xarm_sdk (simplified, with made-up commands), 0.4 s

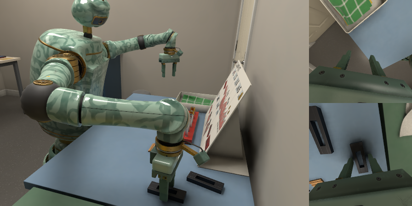R 493 -540 19, 0 1 -100, -34 -94 0, 45. L 514 236 144, 0 -1 -100, -90 -44 0, 55. Base. Camera 467 -986 430, -2 93 -36, 100 3 2
right.set_servo_cartesian([493.2, -539.5, 19.2, -179.7, 0.2, -19.7])
right.set_gripper_position(346)
left.set_servo_cartesian([514.1, 235.5, 144.4, -180.0, -0.4, -63.8])
left.set_gripper_position(428)
base.move(0.0, 0.0, 0.0)

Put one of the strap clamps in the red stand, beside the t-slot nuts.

right.set_servo_cartesian([491.9, -539.6, 15.5, -179.7, 0.1, -19.7])
right.set_gripper_position(315)
base.move(0.1, -0.2, 0.0)
